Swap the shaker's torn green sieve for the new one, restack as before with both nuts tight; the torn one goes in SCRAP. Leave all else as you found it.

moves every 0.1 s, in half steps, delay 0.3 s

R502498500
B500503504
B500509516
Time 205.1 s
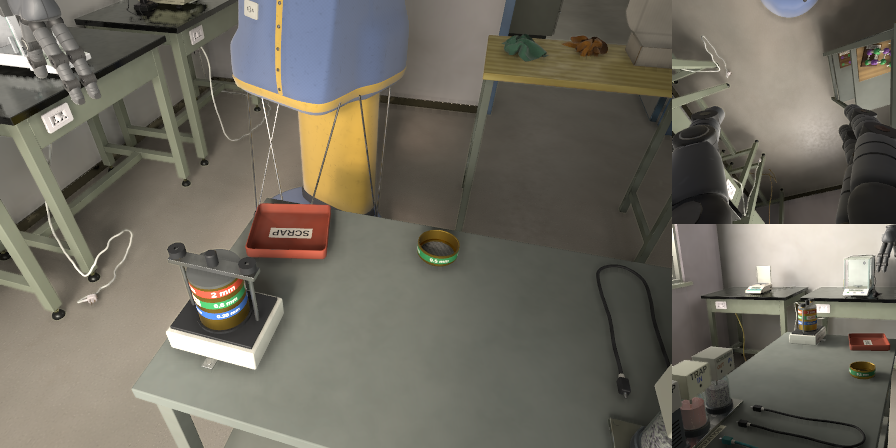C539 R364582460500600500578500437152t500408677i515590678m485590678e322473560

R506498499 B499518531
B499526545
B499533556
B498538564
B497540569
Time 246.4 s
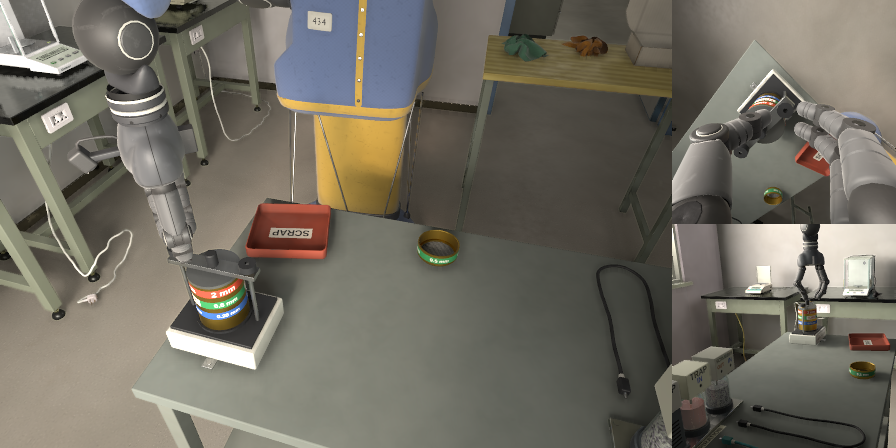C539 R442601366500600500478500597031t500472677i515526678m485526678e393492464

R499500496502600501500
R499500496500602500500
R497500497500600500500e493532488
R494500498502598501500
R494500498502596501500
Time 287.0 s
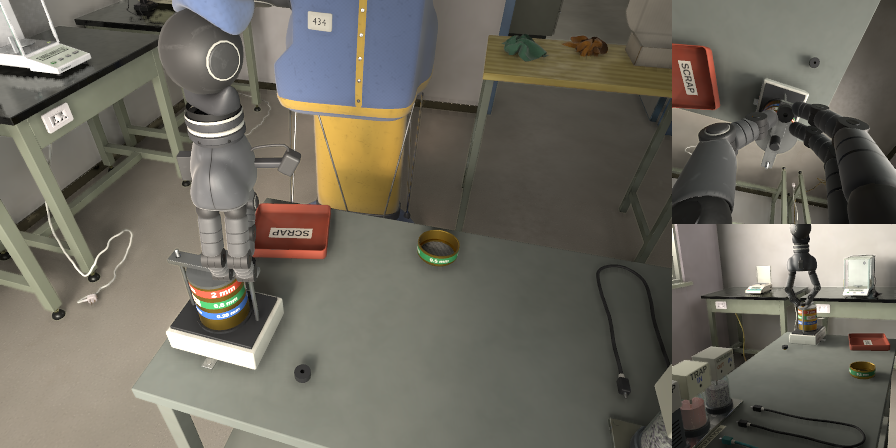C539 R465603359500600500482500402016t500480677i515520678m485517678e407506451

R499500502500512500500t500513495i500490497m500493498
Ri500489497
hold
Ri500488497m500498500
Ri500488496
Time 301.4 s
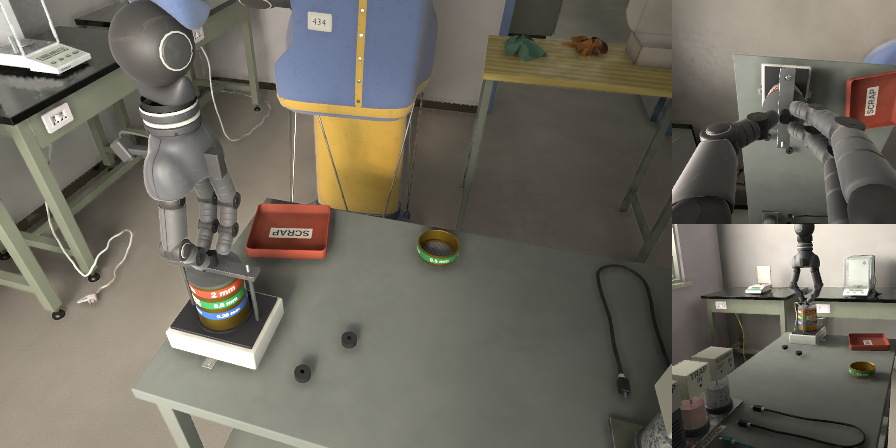C539 R452603361500600500528500596009t500483677i515515678m485515678e406488461

Rt500506498i500497499m500494498
R502500501t500511496i500495497m500491497
Rt500513495i500493496m500489496
hold
Rt500512495i500496498m500488495
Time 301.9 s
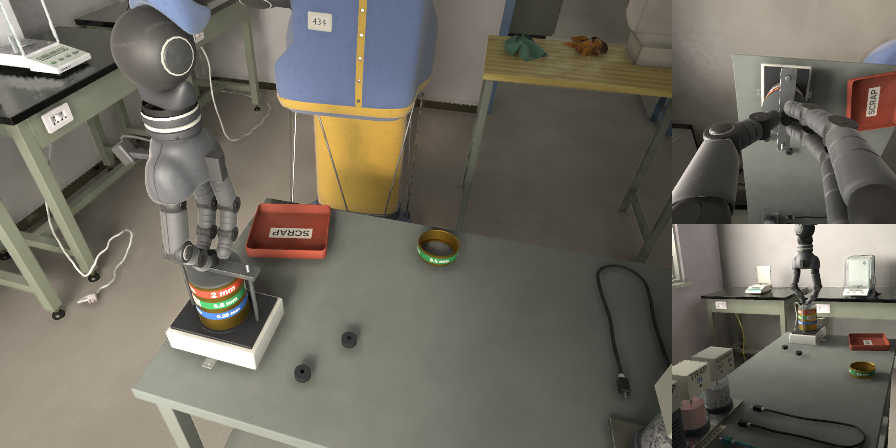C539 R452603361500600500528500596003t500485677i515508678m485513679e406488461

hold
R503490503i500498499
R503478503
R502468501
R505462504
R518456510
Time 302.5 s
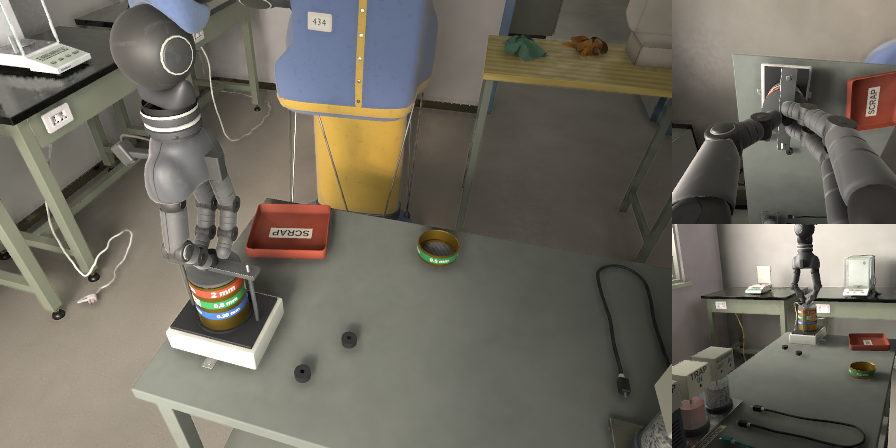C539 R452602361500600500528500596000t500487676i515506676m485513679e406488461

R536456517
R565470528
R588488540502500499500e528492496
R599510547e530500490
R599526545500500500500
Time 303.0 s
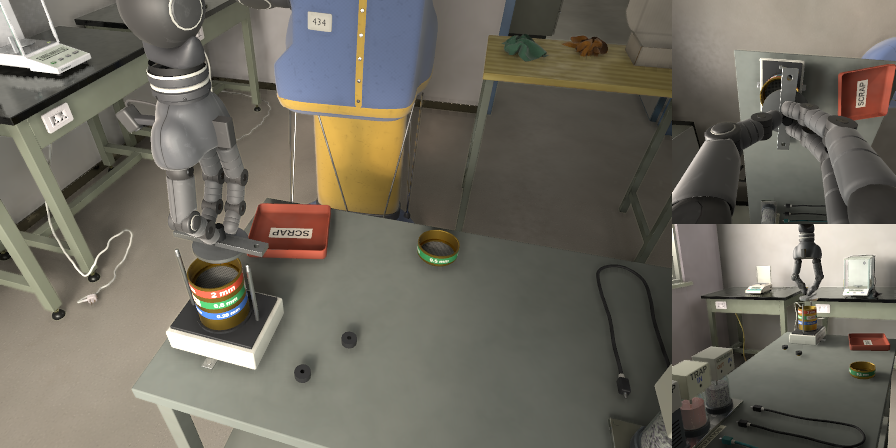C539 R460592365500600499528501596000t500487676i515506676m485514679e410482464

R590550542
R575570536
R557588526
R540600519
R528600513i500498500m500486495e507560464
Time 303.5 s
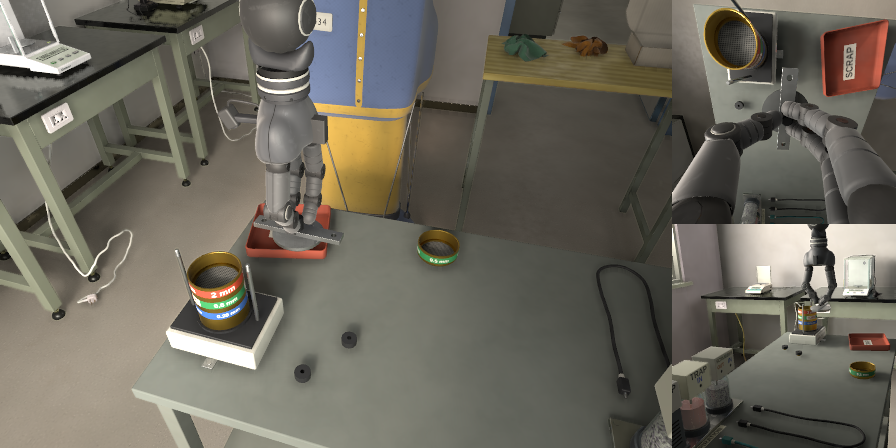C539 R485603376500600500528500596000t500487676i515506676m485514679e416486459

R516592509e505554470
R508574507
R503556503
R502536501
R502522501
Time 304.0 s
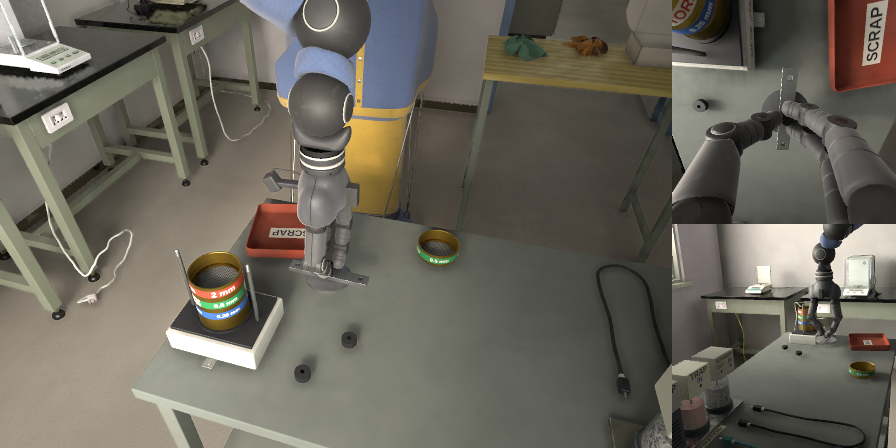C539 R491629379500600500528500596000t500487676i515506677m485514679e417500451

R501510502
hold
hold
R502502501t500509497i500499500m500490496
Rt500503499m500496499
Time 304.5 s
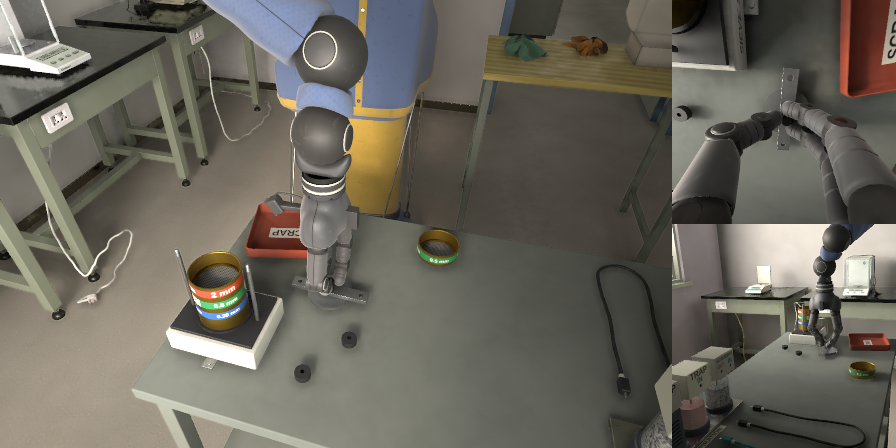C539 R492635379500600500528500596000t500487676i515506677m485513679e417505449

Rt500499500i500501500m500501500
Rt500498500i500502500m500502500
R501500502t500497500i500504500m500503500
Rt500496500i500505500m500504500
Rt500490500i500515501m500509500
R502496501t500493500i500517502
R502484501t500496500
R501468502t500498500i500506501
R499444502t500490500i500509500m500509499
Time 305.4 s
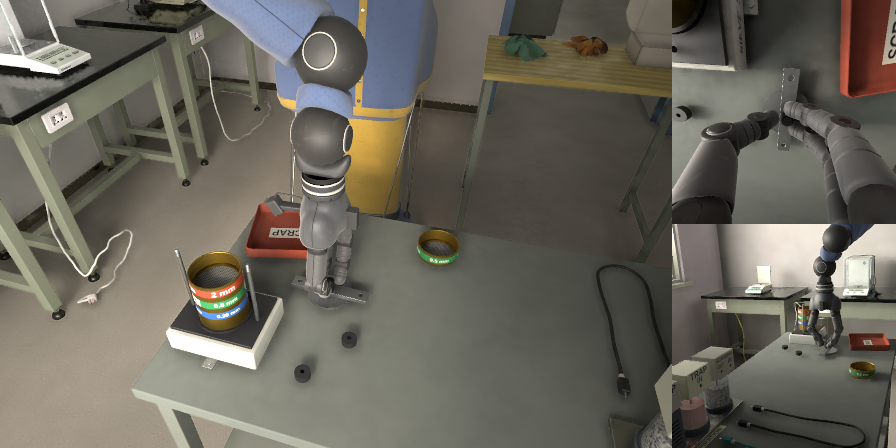C539 R492636379500600500528500596016t500479677i515515677m485520679e417505449

R496420499t500482500i500516500m500516499e507456519
R489402495t500476500i500523500m500523500
R480394492t500476500i500525500m500524500
R464398483
R449410476
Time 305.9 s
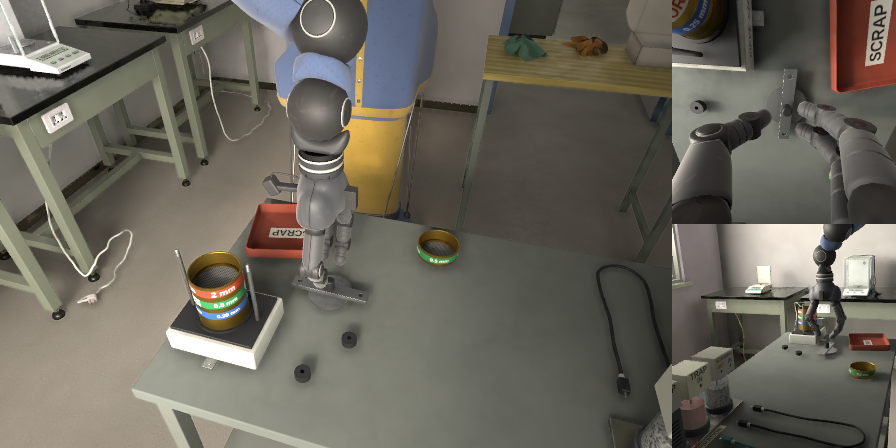C539 R490621379500600500528500596047t500464677i515534678m485534678e416494454

R430436468e492472520
R416460462i500501500
R408480459m500501500
R408496459
R423508466
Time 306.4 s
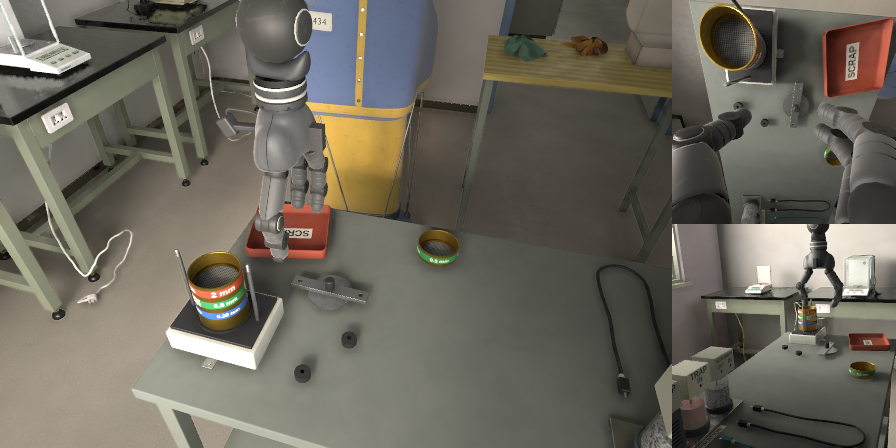C539 R476599372500600500528500596087t500445677i515555678m485554678e412484462

R441516474
R465520485
R487518494
R498508499
hold
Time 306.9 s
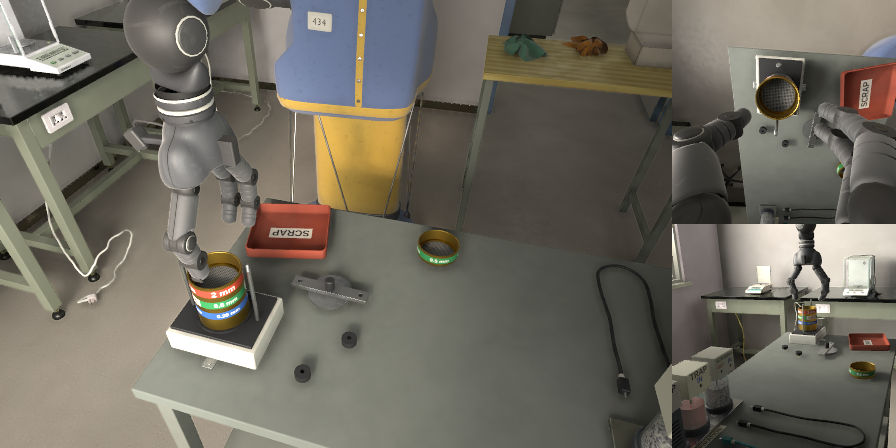C539 R454600362501600501528499596088t500444677i515555678m485554678e406488461

hold
hold
R500510500
R498522499
R498534499
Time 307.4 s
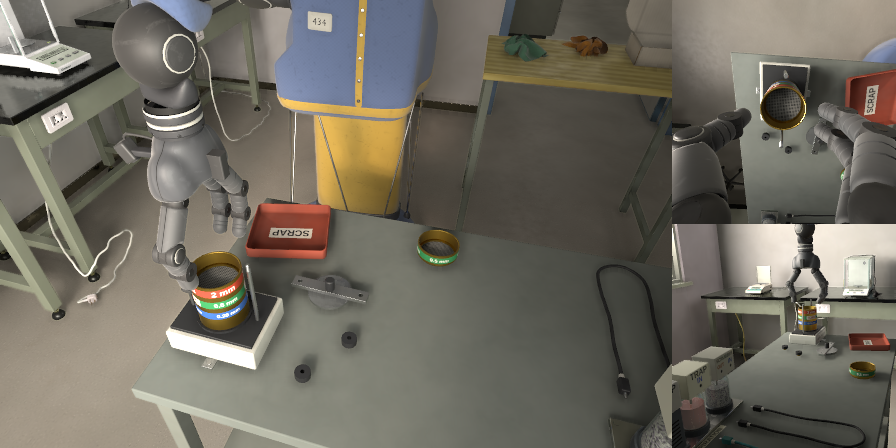C539 R453602362500600500528500596088t500444677i515555678m485554678e406488461

R500540500t500504500i500496500m500496500e500524485
R501534502t500505500i500495500m500495500
R503522503m500495500
Rt500505500i500495500m500495500
R501502502t500505500i500495500m500495500
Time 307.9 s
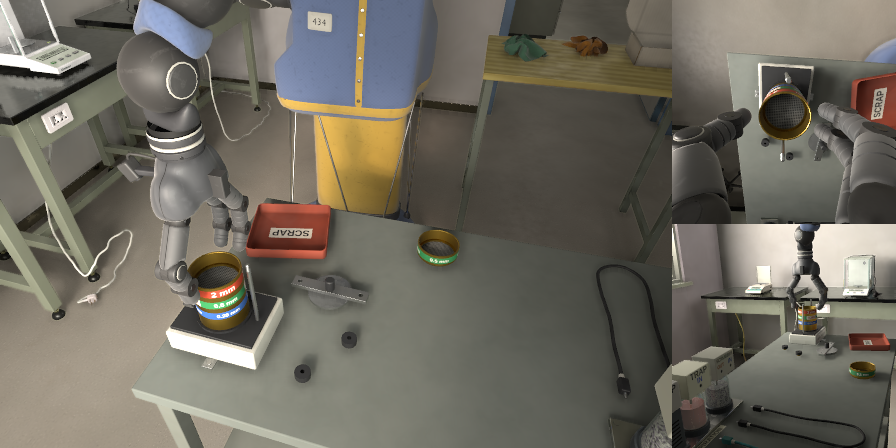C539 R452611361500600500528500596085t500446677i515553678m485553678e405493459

Rt500505500i500495500m500495500
Rt500505500i500495500m500495500
Rt500501500i500495500m500495500
Ri500495500m500499500
Rt500503500i500499500m500499500
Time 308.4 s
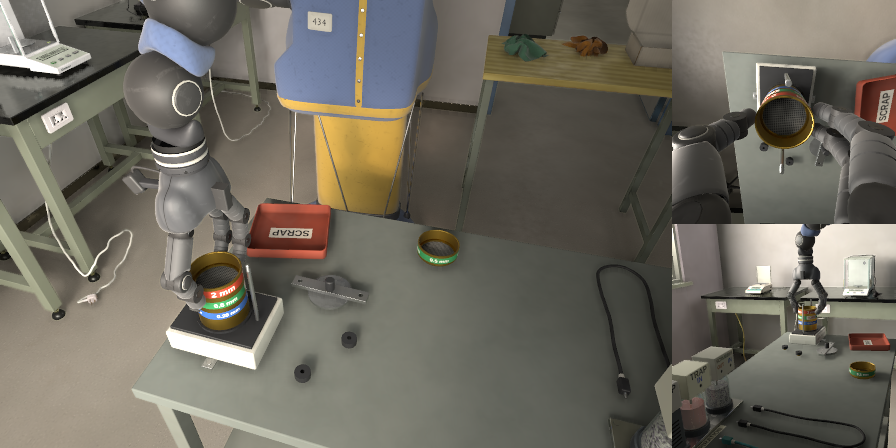C539 R452613362500600500528500596071t500453677i515546678m485546678e404494458

Rt500509498i500496499m500495499
Rt500514498i500493499m500491499
Rt500515497i500491498m500490498
R502494501i500489499m500489499
R504480501i500489498m500488498
R505462504
R514436509
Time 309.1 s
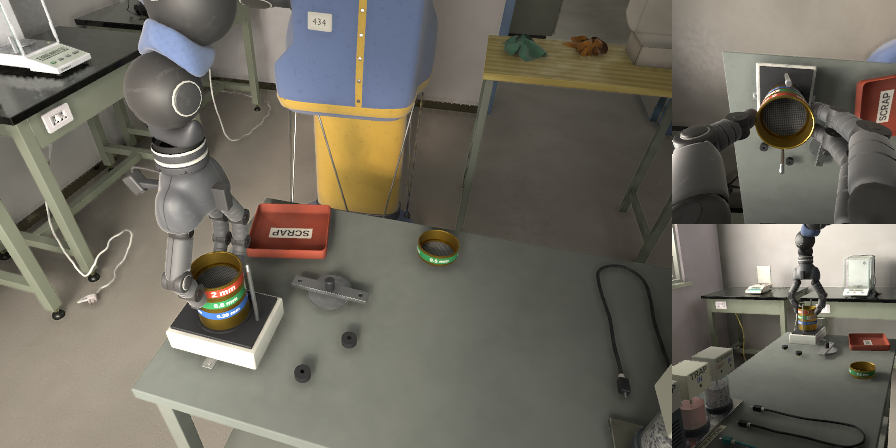C539 R452613362500600500528500596066t500455676i515543678m485545678e404494458

R531420516
R559430526
R584454538
R601486546e539488495
R609510548
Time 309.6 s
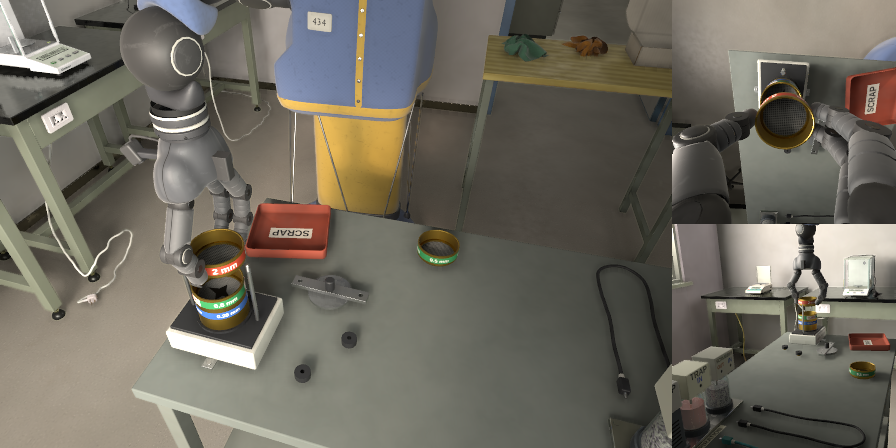C539 R457599364500600500528500596066t500455676i515543678m485544678e408485462

R611524549
R610528551
R608530550
R610532550e551518478
R610532550500498500500
